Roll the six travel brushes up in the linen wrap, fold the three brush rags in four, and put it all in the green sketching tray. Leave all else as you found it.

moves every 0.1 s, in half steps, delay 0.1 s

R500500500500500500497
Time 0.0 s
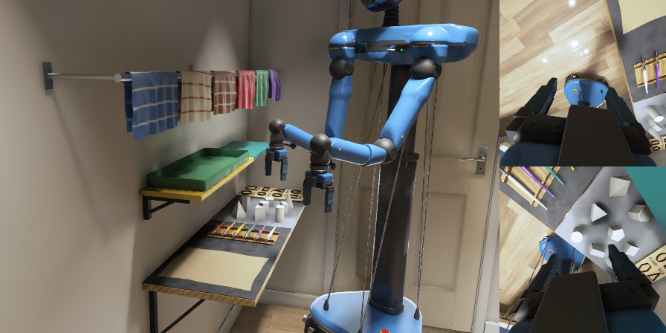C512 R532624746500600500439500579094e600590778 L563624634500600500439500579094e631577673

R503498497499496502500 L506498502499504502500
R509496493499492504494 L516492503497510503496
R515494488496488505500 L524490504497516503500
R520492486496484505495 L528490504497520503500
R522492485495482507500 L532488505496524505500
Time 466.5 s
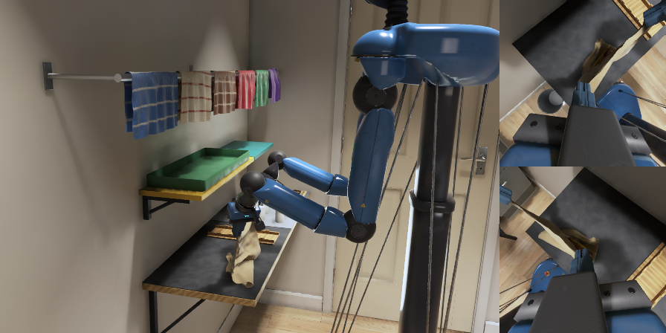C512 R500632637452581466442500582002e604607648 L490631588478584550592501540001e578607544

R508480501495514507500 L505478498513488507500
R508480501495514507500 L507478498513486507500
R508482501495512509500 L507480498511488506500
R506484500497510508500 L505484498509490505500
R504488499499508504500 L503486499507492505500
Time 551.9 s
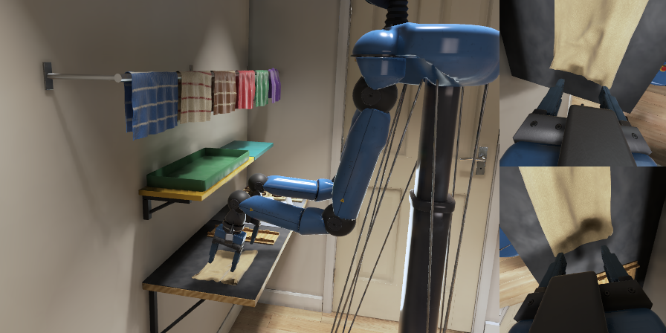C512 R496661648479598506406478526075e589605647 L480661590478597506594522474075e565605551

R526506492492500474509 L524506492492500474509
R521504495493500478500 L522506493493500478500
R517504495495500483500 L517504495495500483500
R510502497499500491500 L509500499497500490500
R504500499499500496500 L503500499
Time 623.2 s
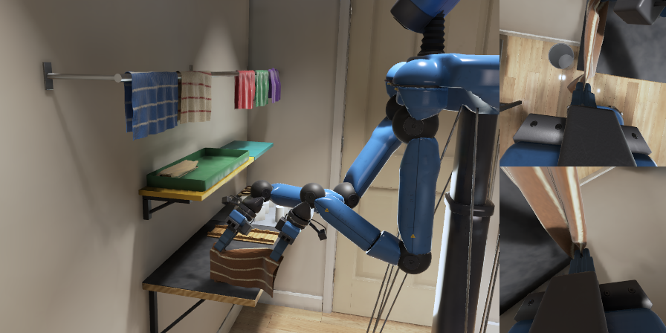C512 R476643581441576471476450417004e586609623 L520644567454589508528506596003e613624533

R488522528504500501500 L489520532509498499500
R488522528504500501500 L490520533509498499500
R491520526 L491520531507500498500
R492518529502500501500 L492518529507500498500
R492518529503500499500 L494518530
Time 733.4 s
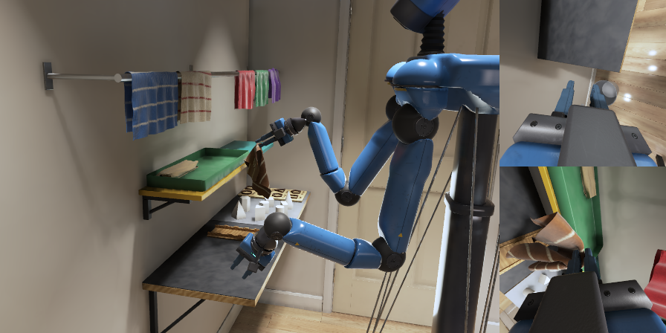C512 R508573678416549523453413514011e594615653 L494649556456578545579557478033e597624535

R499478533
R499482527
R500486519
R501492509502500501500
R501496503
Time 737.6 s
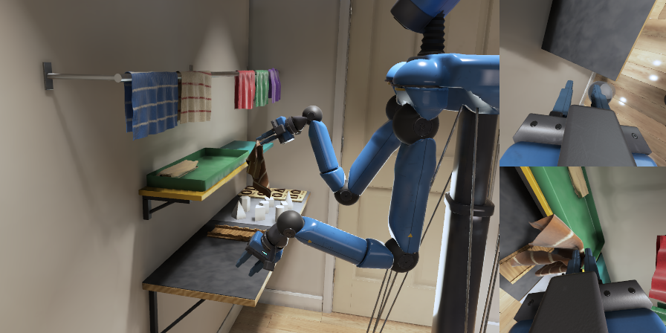C512 R509572677416549523460414532011e594614652 L498648559446575538581558500037e607625536

R502522454476514506500 L524494517510470501503
R499522455475514504500 L522496516510472501500
R496520458478514503500 L520496520512476502500
R493520461478514501500 L520496522514478503500
R490520462478514501500 L520496522516480502503
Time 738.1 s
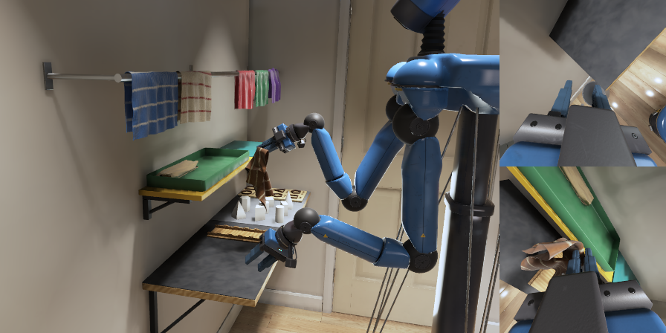C512 R509578664416550523470423556011e599618645 L504647564436571529576558528040e619624534

R490520462478514501500 L519496524519482500500
R490518462478514501500 L520496528521482501500
R492518463477514500500 L521496531523482502500
R492520463477512500500 L519496530525484502503
R489518464478512501500 L519496530527486503500
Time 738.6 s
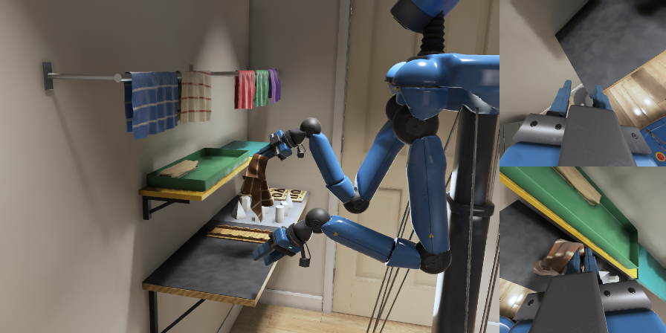C512 R507584653420554524479437575011e599618640 L510645571429565528568552552043e626623530

R489518464478514501500 L520494533527486503500
R489518464478514501500 L520496533527486503500
R489516464478514501500 L518496534527486503504
R491514465478514501500 L516496533527486503500
R491514467478512501500 L514496533525488502500
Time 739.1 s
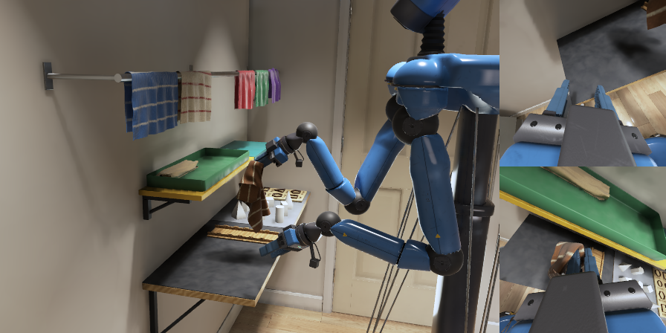C512 R504589643422559522491454589011e599617636 L515644580423555533558538572050e631621523

R490514469478512501500 L514496533525486502500
R491514467478514501500 L513496536525486502500
R489514466478516501500 L514496539527486503500
R489512466478516501500 L516496540527484503500
R489512466477516500500 L515494541528484504500
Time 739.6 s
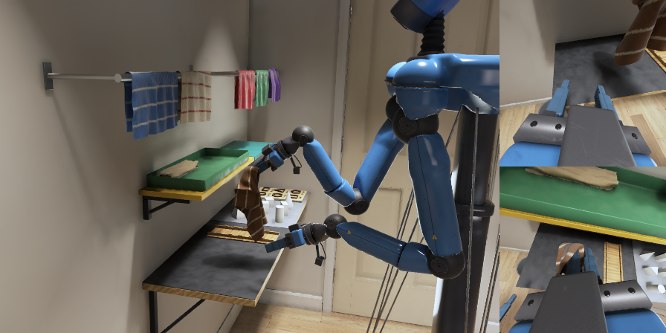C512 R501593634425562520504474596011e597616633 L519643590417544534546520586050e628620518

R489512466477514500500 L513494541528486504500
R488512468479514499500 L513496541526486505500
R490512469479514499500 L512494538526486505500
R490508473481514500500 L511494534524488504500
R492508476484512498500 L511496529520490503500
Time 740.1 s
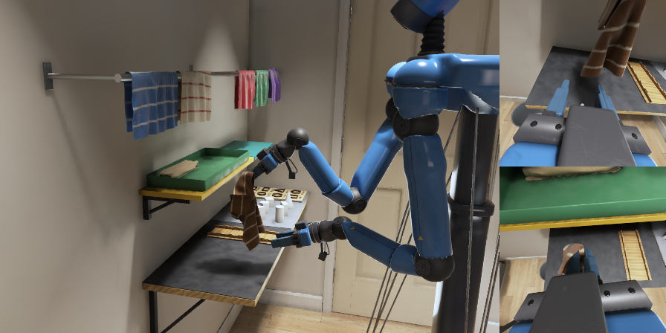C512 R498597625428567518519495598011e594615629 L523642601411532531533499594050e620622517

R494506481485508499500 L508498524516492502500
R496504486489506500500 L506498519512494502500
R498502493
R499500497
hold
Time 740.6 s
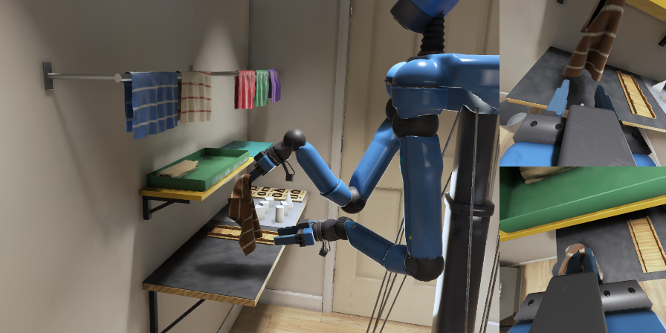C512 R496599620429569516527506596011e592614628 L525641607408526529526487596050e616623519

hold
hold
hold
hold
hold
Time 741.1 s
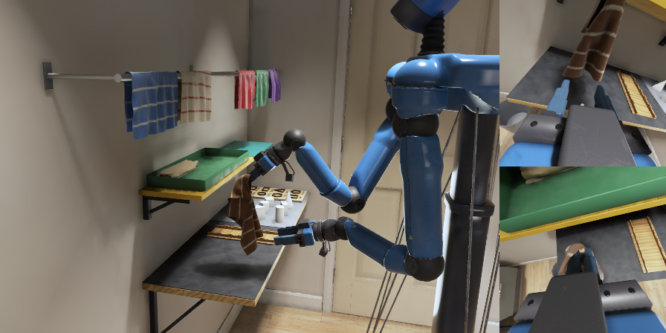C512 R496598620429569516527505596011e592613628 L525641607408526529527487596050e616623519

hold
hold
hold
hold
hold
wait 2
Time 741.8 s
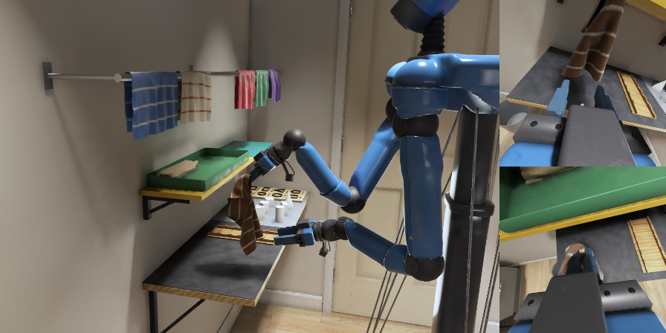C512 R496598620429569516527505596011e592614628 L525641607408526529527487596050e616623519

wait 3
R503496503 L500502500498500506497
R508492507 L500502500493500513500
R510492508 L500504500490500517500
R511490510 L500504500488500521500
R513488511 L499506497487500523500
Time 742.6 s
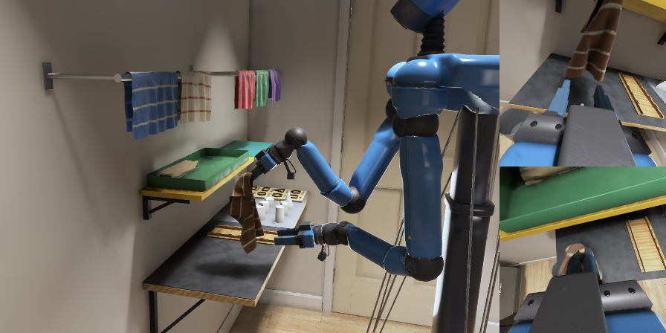C512 R497597622429569516526505596011e592614628 L525642607406518528528495596047e616623519

R513488511 L499506497487498523496
R513488511 L499504497485498524500
R512488513 L500504500484500526500
R512486513 L500506500484500526500
R513488511 L500506500484500526497
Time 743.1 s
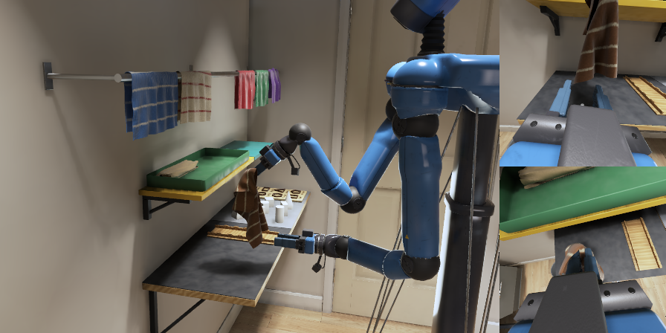C512 R501594625429569516526505596011e593614629 L524644607403498526526515595043e614623521

R511488510 L500506500485500524500
R509490510 L500504500485500524500
R509490510 L497504501485500524500
R510490508 L493504502487500525497
R508492507 L488504504486500527500
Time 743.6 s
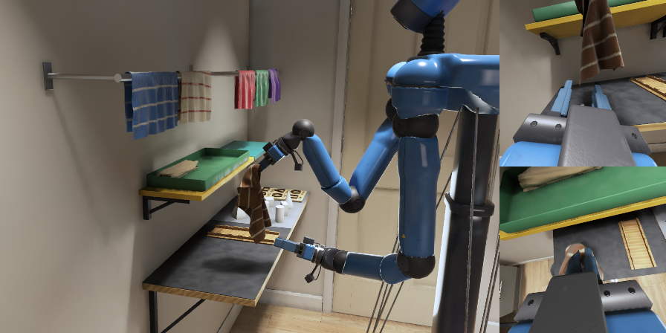C512 R504591628429569515526505596011e592614630 L524645607406479528519535592037e613624525

R507492509 L485506507484500526500
R507492509 L482504508484500526500
R506492506 L483504507485500524497
R507494505 L485502505489500519500
R505496504 L488502504491500514500
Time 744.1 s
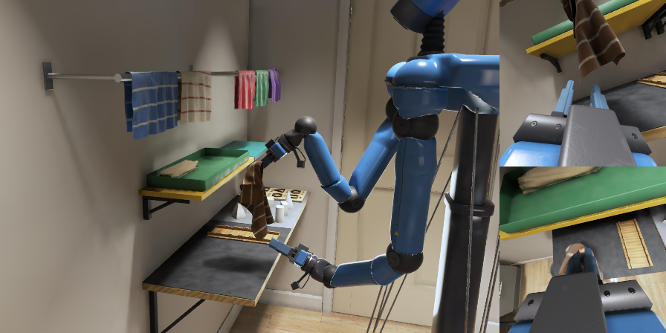C512 R506589630429569515526506596011e592614631 L519647609414461532509551586034e608625534

L493500502495500507500
hold
L500500500
hold
hold
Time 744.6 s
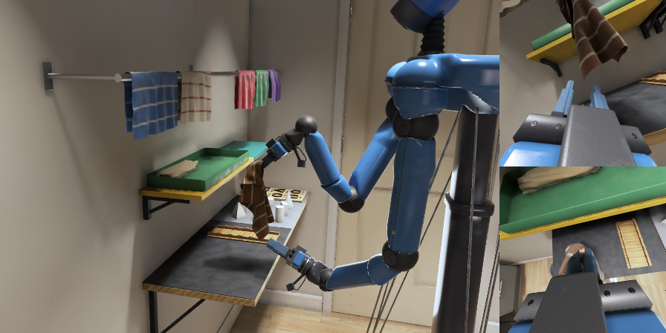C512 R506589630429569516527505596011e592614631 L518647609416458534507554584034e606625537

hold
hold
hold
hold
hold
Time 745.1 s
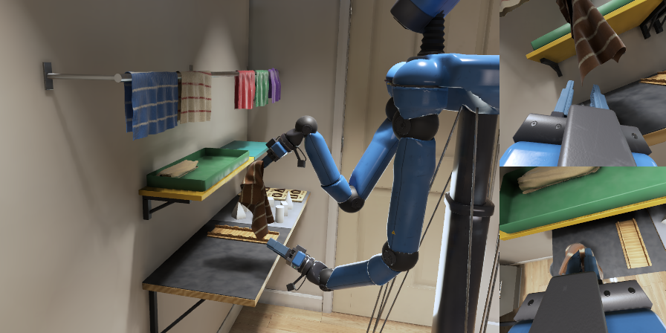C512 R506589630429569516527505596011e592614631 L518647609416458534507554584034e606625537

hold
hold
hold
hold
hold
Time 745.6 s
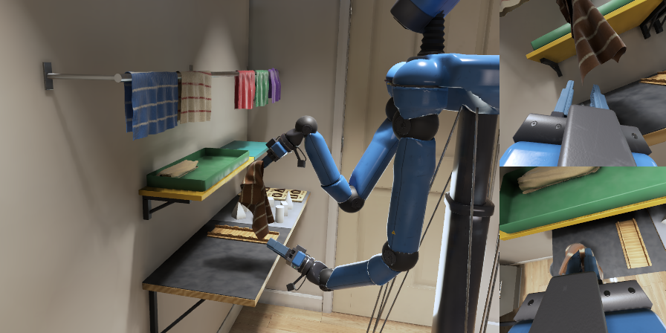C512 R506589630429569516527505596011e592614631 L518647609416458534507554584034e606625537

hold
hold
L490494503
L482490508497500501497
L477490511
L477490511
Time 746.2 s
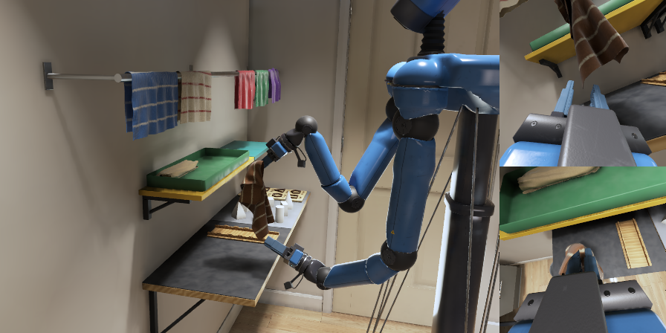C512 R506589630429569516527505596011e592614631 L515646610416458534506554584034e605625538

L480490510
L485490507
L487490506
L489490507500498500497
L492492506
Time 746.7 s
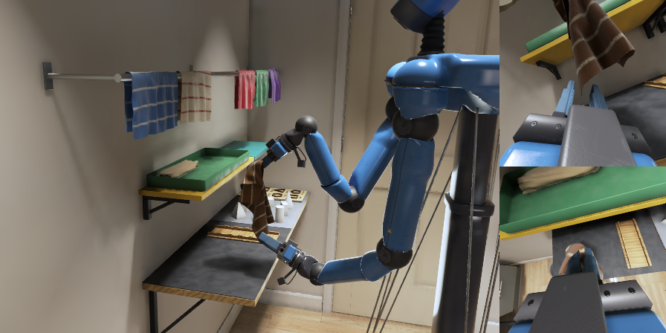C512 R506589630429569516527505596011e592614631 L510643613416458533506555584028e603624541

L492494504
hold
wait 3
L500500500500500500472
hold
hold
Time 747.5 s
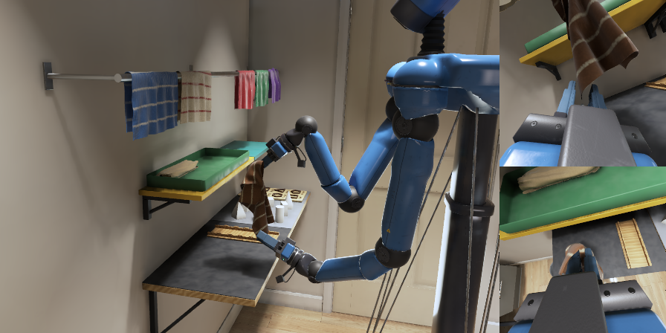C512 R506589630429569516527505596011e592614631 L509642613416458533506555584028e602624542

hold
hold
hold
hold
hold
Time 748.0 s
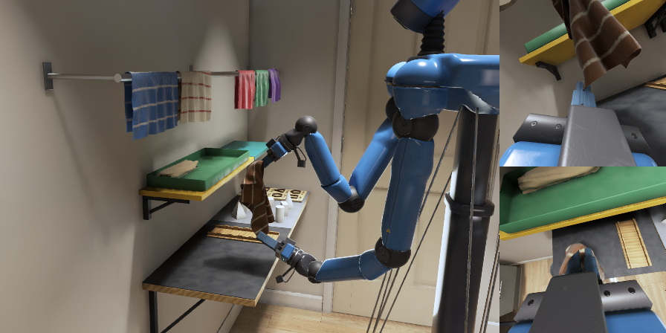C512 R506589630429569516527505596011e592614631 L509642613416458533506555584002e602624542

hold
hold
hold
hold
hold
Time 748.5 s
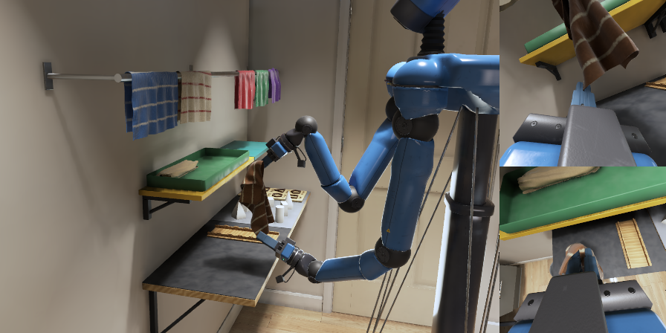C512 R506589630429569516527505596011e592614631 L509642613416458533506555584002e602624542

hold
hold
R502504505503498499500 L498494499505502491500
R504510512508496496500 L497490497509502482500
R505514517510492497500 L496486492513500477500
R506516519512490496500 L495484490516500472500
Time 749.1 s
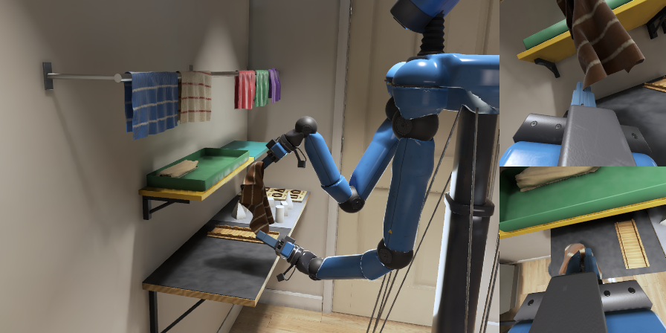C512 R507590631430569516525503597011e593614631 L509641613413463533510551585002e604625540

R505518521514490496500 L494484492515500469500
R503518520514490496500 L494482492516500467500
R505520521514490496500 L494482492516500467500
R505520521514490496500 L495482490513500471500
R502518518512490496500 L493478489508498473500
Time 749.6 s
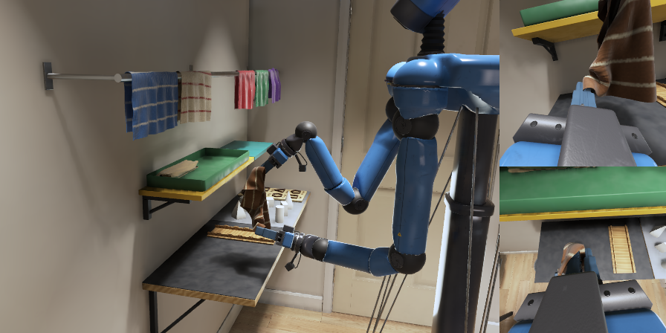C512 R508595637431570518515489598011e597617634 L507636610405485528522533592002e610625533

R504520514510492497500 L493478489502498475500
R502522513510492497500 L493478491495498479500
R500522511510494497500 L493476489490498481500
R501522509507494498500 L494476487485498482500
R501522509507494498500 L492474487479500482500
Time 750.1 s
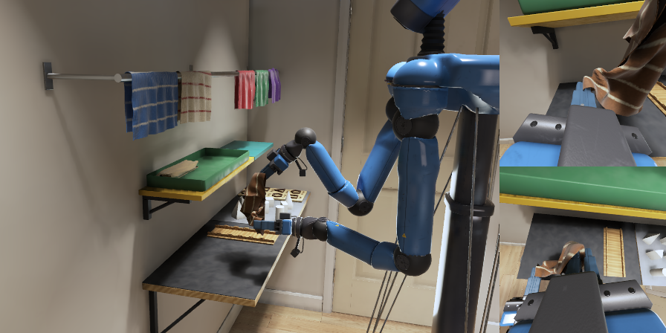C512 R508601641432570520507479598011e602619636 L505630608404506527527528592002e612624530

R501524509507494498500 L491472488474502482500
R499522508507494498500 L491472488474502484500
R499522508505496498500 L491470488473504486500
R500522506504494499500 L491468488473508486500
R499520504504492499500 L491468488474510489500
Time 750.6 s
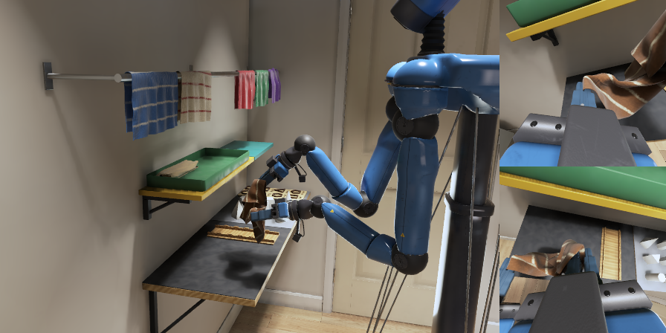C512 R508607644432570520501473596011e607620637 L503622604407527524534543583002e610625533

R499520502504492499500 L493468491476510491500
R501518498504492499500 L493468489477512492500
R501516496504490499500 L493466489479516493500
R500516494504490501500 L493466489479520494500
R498518493504488501500 L493464491480520497500
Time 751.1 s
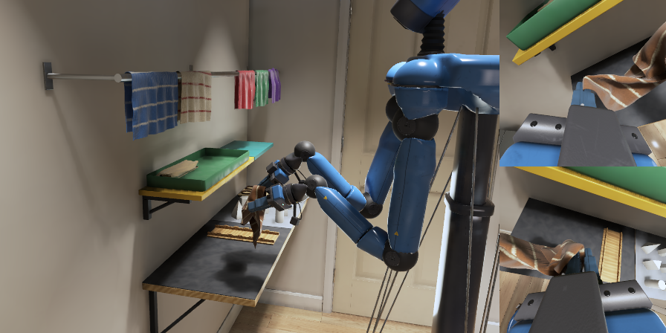C512 R508613644430570518493469595011e611622638 L501613601413541527548556567002e605625538

R496516492504488501500 L494464492480522497500
R499514491504488501500 L494464492478524496500
R500514489504486501500 L494464492479526499500
R498512489504486501500 L496462492480526501500
R495508490504488501500 L496462494480524503500
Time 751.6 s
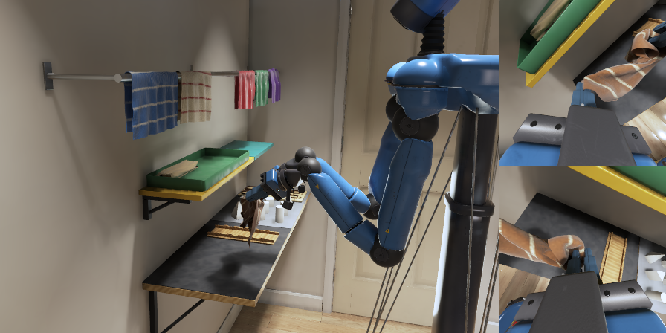C512 R508617641428568512482465592011e616623639 L499603599422550537562566542002e597624543

R496504488501488503500 L495462496482522504500
R496502486501488503500 L496460499483524505500
R495500483501488503500 L498458499485526507500
R495500479501488503500 L498454499484526509500
R495498477501486503500 L498452499483528511500
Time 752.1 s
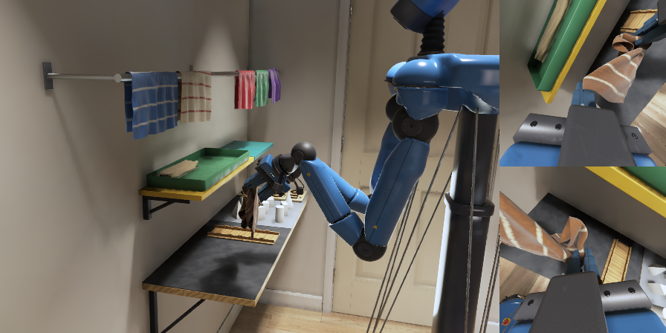C512 R506619638425567504472463588011e617623639 L498592598429553546565574515002e586621547

R495498479499486502500 L498454499485528512500
R495500479499488502500 L498458499487526512500
R495502483499492502500 L499464502490522511500
R498502489499494502500 L500472500493516508500
R500502494500496500500 L501484498496508505500
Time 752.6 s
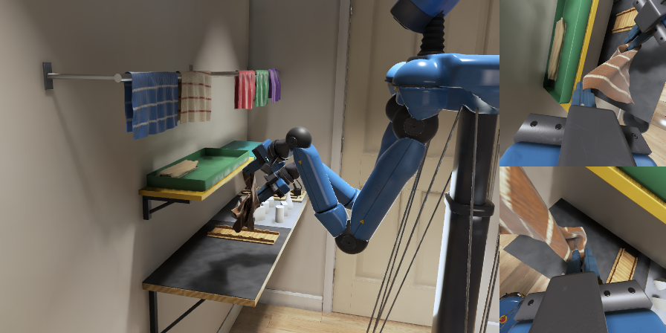C512 R505618632424565495463462585011e617623639 L498581598436553556557581488002e574617550

hold
hold
hold
hold
R500500500500500500500
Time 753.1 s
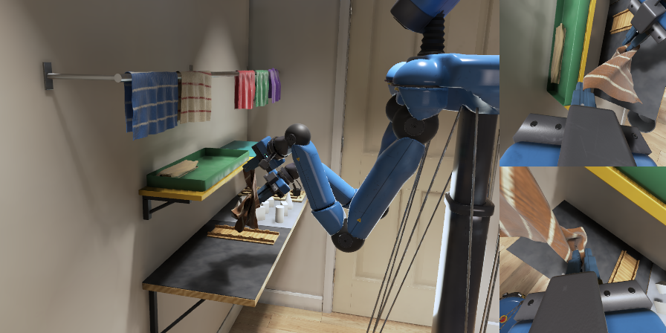C512 R505618630424564493461463584011e617623639 L498579598437553557555582484002e572617550

hold
hold
hold
R501502503501500498509
hold
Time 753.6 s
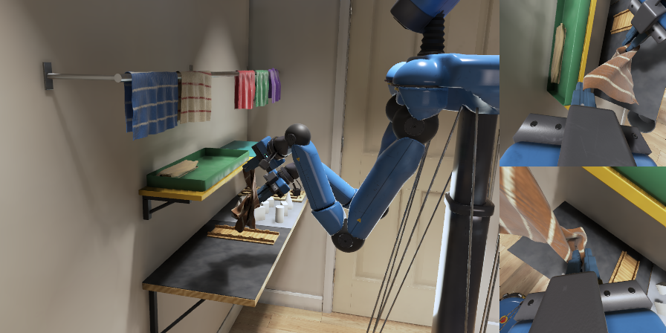C512 R504618630423564493461463584011e617623639 L498579598437553557555582484002e572617550

R501502503502502501510
R501504503502502501509
hold
R501502503501500498500
hold
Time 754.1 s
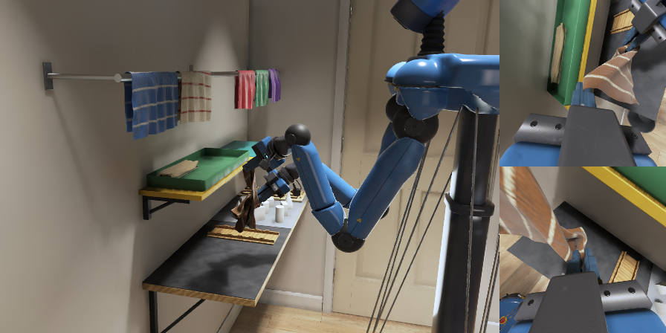C512 R504618630423563493462463584011e617623639 L498579598437553557555582484002e572617550

L500498500
R500500500500500500510
hold
hold
hold
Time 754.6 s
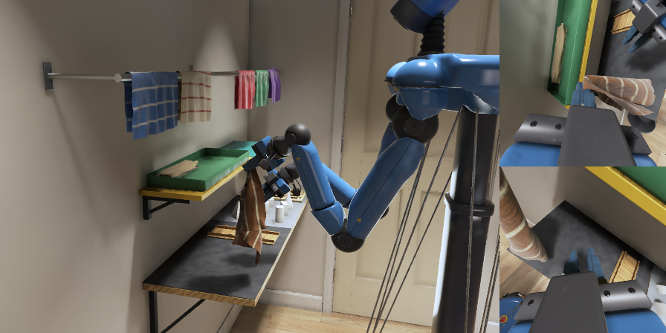C512 R504618630423564493461463584020e617623639 L498579598437553557555582485002e572617550

hold
hold
R502500501500500500503
R505496504
R510492508503502499504
